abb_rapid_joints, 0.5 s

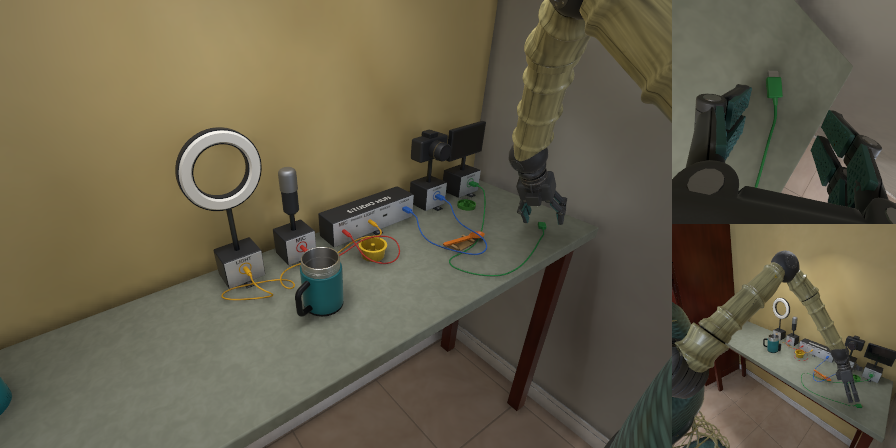R joints 130 3 -32 104 -21 -22 63, 662 -628 69, -5 -51 -86, -91 -34 26, 75. Torso joints 641. Base. Camera 147 355 624, 74 -44 -51, -53 -85 -4
MoveAbsJ [130.0,2.6,-31.7,104.4,-20.6,-21.7,62.9], vmax, fine, tool0;
g_MoveTo 74.9;
Set_torso [640.6];
Set_base [0.0,0.0,0.0];

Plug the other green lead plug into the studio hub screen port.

MoveAbsJ [141.2,24.6,-24.6,99.4,-12.8,-31.4,27.3], vmax, fine, tool0;
Set_base [-0.1,0.0,0.0];
